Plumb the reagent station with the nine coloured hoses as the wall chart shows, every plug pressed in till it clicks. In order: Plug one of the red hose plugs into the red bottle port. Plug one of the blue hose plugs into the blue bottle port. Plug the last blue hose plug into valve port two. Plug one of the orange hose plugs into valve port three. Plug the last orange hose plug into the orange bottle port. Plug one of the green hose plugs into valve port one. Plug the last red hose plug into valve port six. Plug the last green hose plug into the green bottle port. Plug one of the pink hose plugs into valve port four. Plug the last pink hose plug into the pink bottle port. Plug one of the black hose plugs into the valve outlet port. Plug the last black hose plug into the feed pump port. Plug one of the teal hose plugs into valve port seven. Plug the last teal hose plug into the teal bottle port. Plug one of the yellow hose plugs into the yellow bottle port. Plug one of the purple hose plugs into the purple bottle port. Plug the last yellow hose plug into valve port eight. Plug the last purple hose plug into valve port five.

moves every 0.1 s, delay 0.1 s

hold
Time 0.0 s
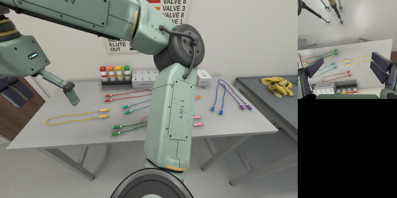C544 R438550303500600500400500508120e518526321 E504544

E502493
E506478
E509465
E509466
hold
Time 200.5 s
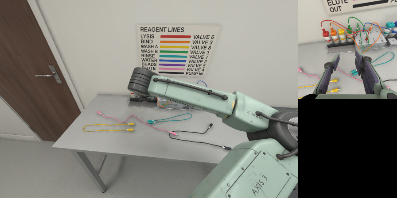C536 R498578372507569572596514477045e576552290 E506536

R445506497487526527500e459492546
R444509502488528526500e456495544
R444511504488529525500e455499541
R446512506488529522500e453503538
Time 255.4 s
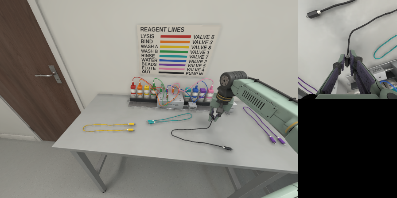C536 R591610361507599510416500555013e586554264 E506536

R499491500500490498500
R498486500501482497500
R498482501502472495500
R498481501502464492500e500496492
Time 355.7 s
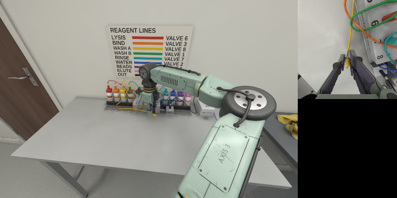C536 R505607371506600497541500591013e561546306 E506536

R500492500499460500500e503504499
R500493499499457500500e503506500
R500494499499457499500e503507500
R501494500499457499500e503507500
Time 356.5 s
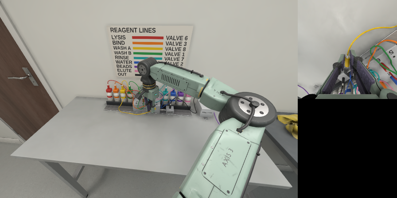C536 R505601371508600503429503571013e564551306 E506536

R500493499499457497500e502505500
R500493499498457496500e501505501
R500493499498456496500e501504501
R500494500498456496500e502504500
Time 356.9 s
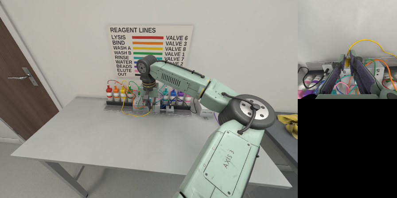C536 R505598371509599506402508517013e564553306 E506536

R500493499498457496500e502504500
R500493499498457496500e501504501
R500494499499457495500e501505501
R500493499499457495500e501503500
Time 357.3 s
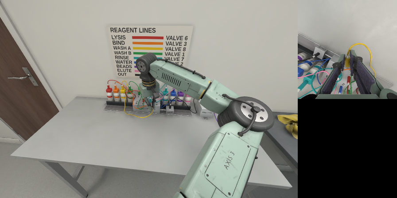C536 R505595370510599510411513457013e565555306 E506536

R500493499498457494500e501496497
R500493499498457494500e500486494
R500493499498457493500e500489495
R500493498498458493500e501498498
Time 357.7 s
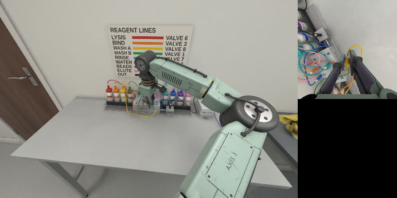C536 R505593370511599513454517413013e565553305 E506536

R500493499497457493500e501503500
R501494499497458493500e501503500
R501494499497458492500e502504500
R501494499498457492500e502503499
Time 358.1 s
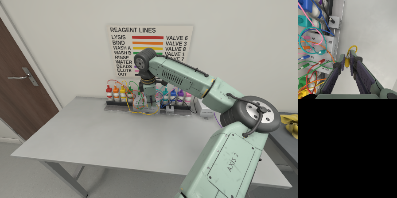C536 R506590369512598516514514402013e566553304 E506536

R501495500497458492500e502502499
R502496501497458491500e502490493
R503498503497459491500e501488493
R503501503497458491500
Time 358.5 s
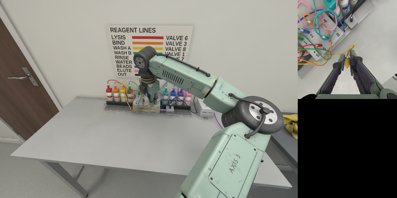C536 R506588370513597520569505428013e566552303 E506536

R503504505497458490500e503506500
R503504506499460489500e502505500
R502504506502464488500e504503497
R502504507506469488500e507504494
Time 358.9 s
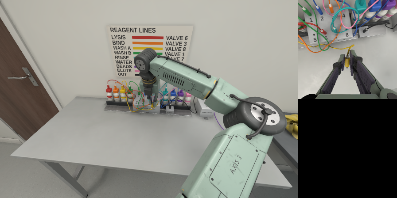C536 R507589372515596524597491478013e567552303 E506536

R503505507512480490500e510504490
R503505508518490492500e512502486
R503504507522498494500e513503485
R503503507524503497500e512511489
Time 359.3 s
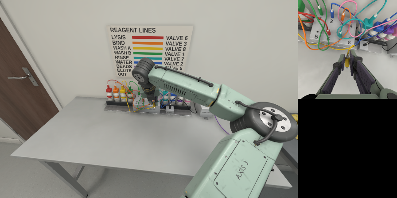C536 R509591375520586546598478499013e570554299 E506536

R502503507524505499500e511516493
R502503507524506500500
R502502507525506501500
R502502506526505501500
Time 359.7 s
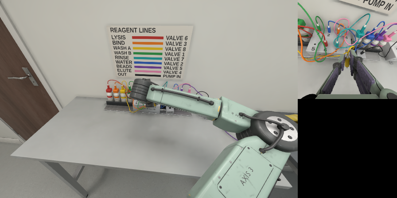C536 R510592378526566571596479484013e574558295 E506536

R502503506526504501500
R502503507525503502500
R502502507526502502500
R502502508525501502500
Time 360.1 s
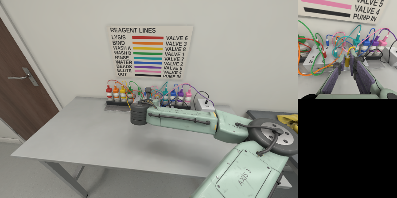C536 R510593380529537588596489473013e577564294 E506536

R503504511521501502500
R504505515516501502500
R506505519510500501500
R506505521505500500500
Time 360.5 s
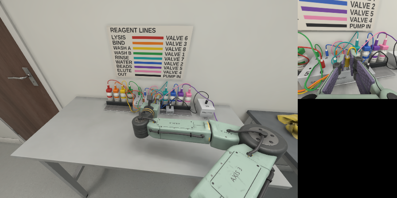C536 R512595385530512595595499470013e577572296 E506536

R506505520
R505504516
R503502510
hold
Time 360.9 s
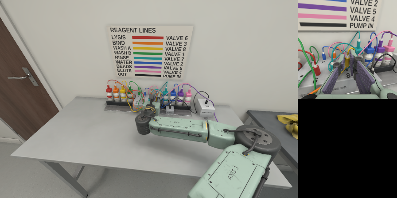C536 R514597393530510595595499470013e576575297 E506536

R500500502
hold
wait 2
R500499501500499500500
R499499504
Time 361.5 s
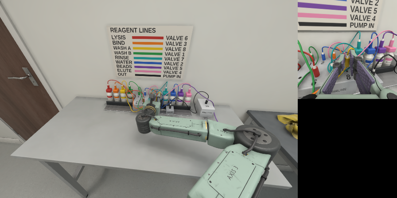C536 R514597394530510595595499470013e576575297 E506536

R499502506500500499500
R498506505
R499507502499500499500
R500506499
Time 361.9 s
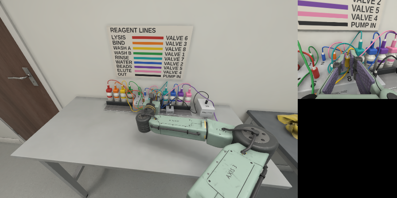C536 R514598396529510595596498471013e576575299 E506536

R501503493
R502501489
R502500488
R502500492
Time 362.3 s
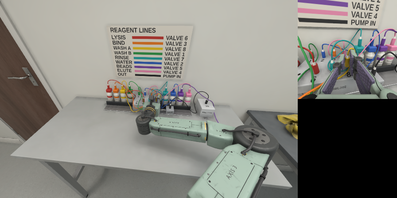C536 R514599393529510595596498471013e576576297 E506536

R500500499
R499500505
R499500507
R499500505
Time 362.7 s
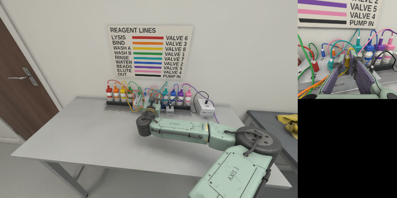C536 R514599392529510595596498471013e577576297 E506536

hold
R500500501
hold
hold
R500500500501500500500
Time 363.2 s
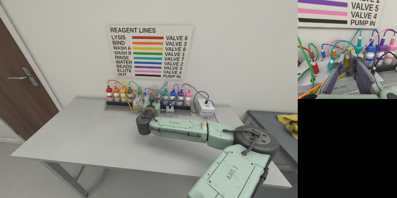C536 R514599394529510595596498471013e576576297 E506536

hold
R500501500
R500502500
R500505500
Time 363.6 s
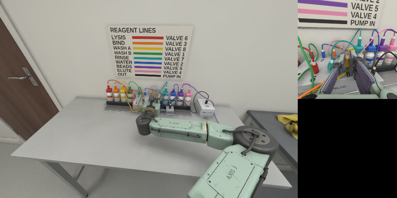C536 R514600394529510595596498471013e576576298 E506536

R500507500
R499509500
R499510500
R499511501
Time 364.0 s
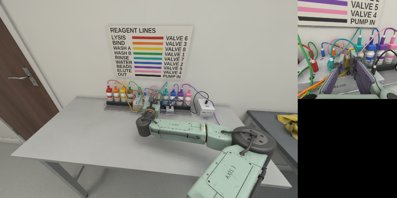C535 R514601394529508595596498471013e576577298 E506536

R500511501
hold
hold
R499505501
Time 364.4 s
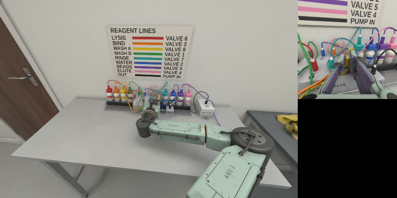C535 R514602394529507595596498471013e576578299 E506536

R499502501
R499501500
hold
hold
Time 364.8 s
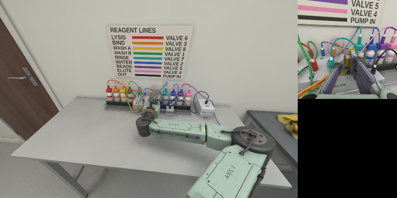C536 R514602394530509595596498471013e576578298 E506536

R499499500
R499497500
R499491500
R500484499
R500474499
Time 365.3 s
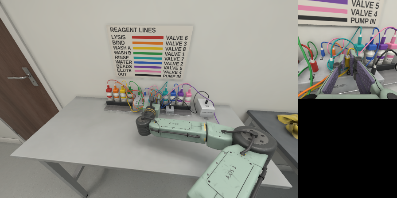C536 R514600394529510595596498471013e576577298 E506536

R500472500
R500473501
R500476500
R500486500
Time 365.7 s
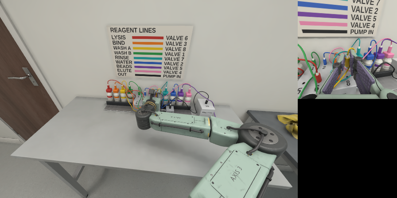C536 R514589394529510595596498471013e577571296 E506536

hold
R500506500
R500514500
R500521500
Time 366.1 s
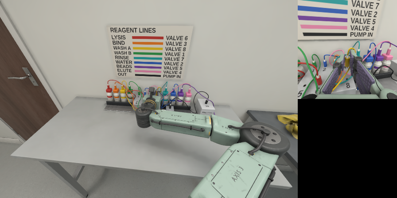C536 R514588394529510595596498471013e577570296 E506536

R500524500
R500519500
R500512500
hold
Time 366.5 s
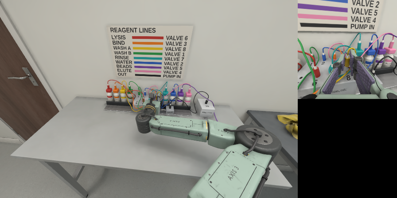C536 R514596394529509595596498471013e576575297 E506536

hold
hold
R500500498
R500500495
R500500492
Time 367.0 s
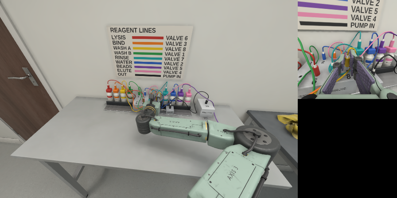C536 R514597393529510595596498471013e576575297 E506536

R499501490500500501500
R499505492
R500508497e499499501
R500507503e498498503
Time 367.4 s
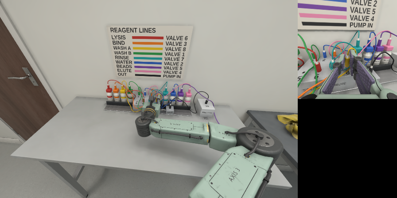C536 R514598390529510595596499471013e577576296 E506536

R500502508e498501503
R501501512499500500500e497502504
R502500514
R501499511
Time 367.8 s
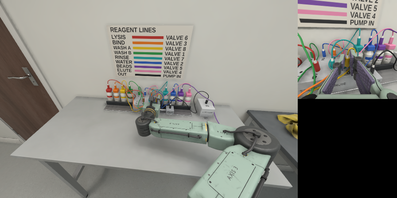C536 R514599393529510595596499471013e576576297 E506536

R501501508
R500501501
R500501495
R499501493
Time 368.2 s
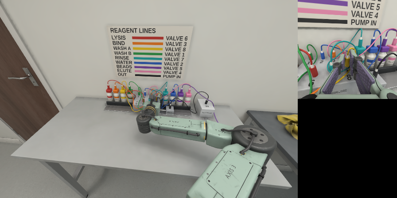C536 R514600396529510595596499471013e576576298 E506536

R500500495
hold
R500500499
hold
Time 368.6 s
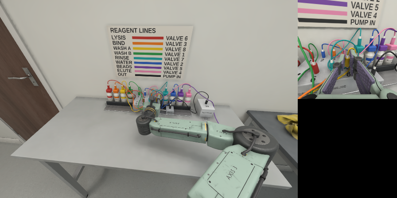C536 R514600394529511595596499471013e576576297 E506536

hold
R500500501
R500500501501500499500
hold
R500501500
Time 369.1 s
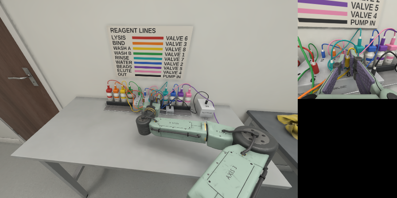C536 R514600394529510595596498471013e576576298 E506536

R500504500
R500507500
R500509501
R500510501
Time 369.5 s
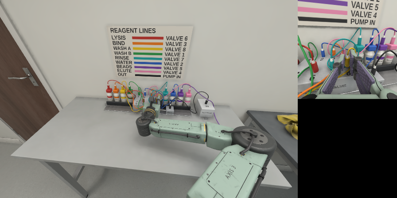C536 R514601394529509595596498471013e576577298 E506536

R500510501
R500511501
hold
hold
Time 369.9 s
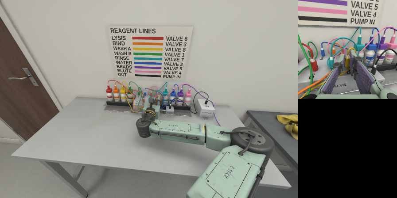C535 R514602394529507595596498471013e576579299 E506536

R500505501
R500502501
R499501501
hold
